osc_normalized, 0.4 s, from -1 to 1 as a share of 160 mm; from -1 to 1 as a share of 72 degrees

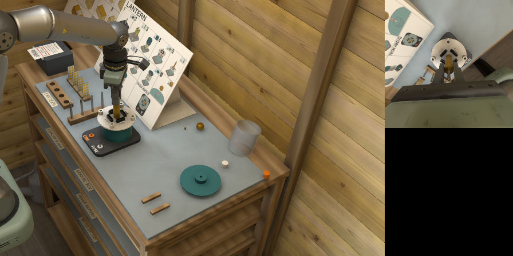R 486 68 173, 0 0 -100, -67 -74 0, 21. Camera -62 -975 1100, 48 58 -66, 81 -58 8

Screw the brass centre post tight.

[0.004, 0.000, -0.001, 0.000, 0.000, -0.693, 0.80]
